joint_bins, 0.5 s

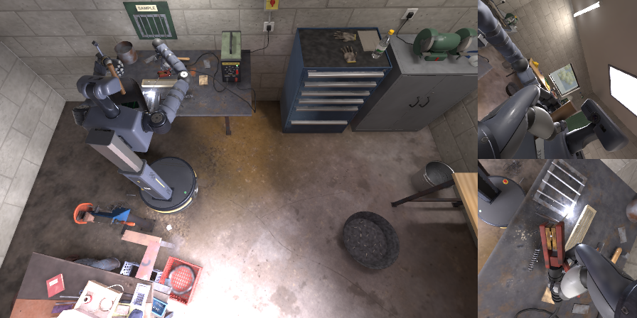R joints 93 17 -82 65 86 -102 -40, 595 -136 1032, -2 -64 -76, 3 76 -64, 23, tips 15 27 125, 21 66 126, 4 64 125, -12 59 121, -27 60 109. L joints 53 25 -21 115 145 -68 64, 293 58 1324, -93 -29 24, -30 95 0, 21, tips 15 -28 124, 21 -65 125, 4 -65 125, -13 -64 122, -27 -61 109. Torso joints 680. Base. Camera -596 -772 2280, 41 6 -91, 12 -99 -1

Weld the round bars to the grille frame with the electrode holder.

127 127 128 127 127 129 128 21 127 127 128 128 128 128 128 128 128 128 128 128 128 128 128 128 128 128 128 128 128 128 17 127 128 129 128 128 128 128 128 128 128 129 127 128 128 128 128 128 128 128
